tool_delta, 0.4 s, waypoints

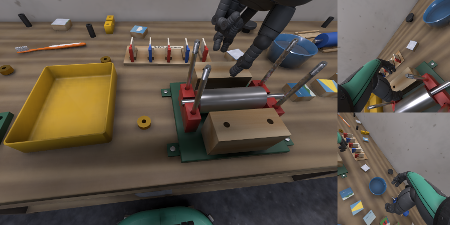R 427 8 325, 0 100 0, -52 0 85, 59, tips 15 10 124, 23 84 125, 6 84 126, -10 41 66, -21 39 59. L 118 147 235, -25 97 -3, 10 -1 -100, 60, tips 15 -9 124, 24 -84 126, 6 -84 126, -10 -40 66, -21 -39 60. Base. Head -7 36. Camera 248, 3 82 57, 100 -4 0

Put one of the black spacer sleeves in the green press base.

R500500500500500500499t500500500m500500500r500500499l500500500 L447457508502504509476t500486500i500509500m500510499r500500500l500500500 B500500500 E499500
